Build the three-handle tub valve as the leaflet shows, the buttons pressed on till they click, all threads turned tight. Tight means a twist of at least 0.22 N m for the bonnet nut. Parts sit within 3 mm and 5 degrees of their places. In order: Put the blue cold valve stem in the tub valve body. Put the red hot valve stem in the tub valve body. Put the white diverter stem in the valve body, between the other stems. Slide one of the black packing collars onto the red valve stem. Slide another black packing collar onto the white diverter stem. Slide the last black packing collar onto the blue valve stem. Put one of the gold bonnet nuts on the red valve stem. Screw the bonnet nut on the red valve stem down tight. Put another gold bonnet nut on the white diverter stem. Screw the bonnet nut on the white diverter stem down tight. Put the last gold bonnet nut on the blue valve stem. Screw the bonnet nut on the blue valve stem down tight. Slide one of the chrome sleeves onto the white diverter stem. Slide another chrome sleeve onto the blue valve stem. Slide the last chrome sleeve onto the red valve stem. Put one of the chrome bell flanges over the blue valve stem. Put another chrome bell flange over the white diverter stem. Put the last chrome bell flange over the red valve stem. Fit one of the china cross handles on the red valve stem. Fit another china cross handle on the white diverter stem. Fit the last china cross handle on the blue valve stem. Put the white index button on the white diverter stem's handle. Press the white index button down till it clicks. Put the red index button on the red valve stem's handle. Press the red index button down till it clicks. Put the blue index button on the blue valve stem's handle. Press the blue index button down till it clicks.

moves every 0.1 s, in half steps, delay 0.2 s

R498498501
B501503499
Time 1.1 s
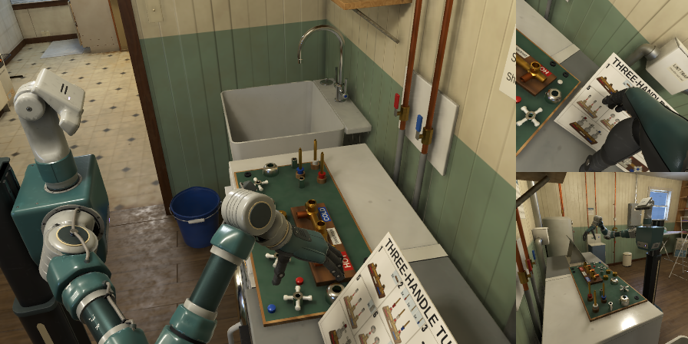C534 R511665410500600501597499523096t515488623i521606624m504606625r487607622l472604602e444665352

B505510498
B510522496
B515533494
B520544492
B524552490
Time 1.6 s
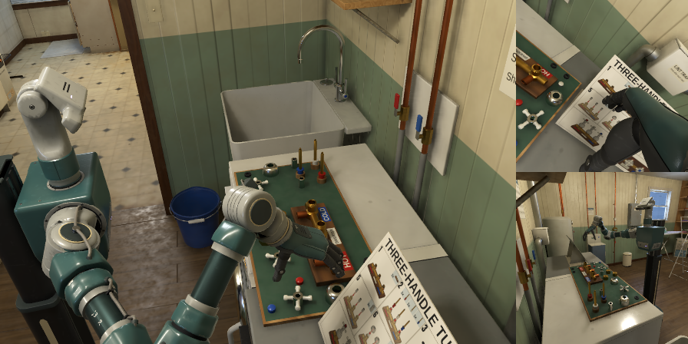C534 R511665413500600501597499523096t515488623i521606624m504606625r487607622l472604602e444665356

B527558488
B528562487
B529564487
B530565487
B529563488
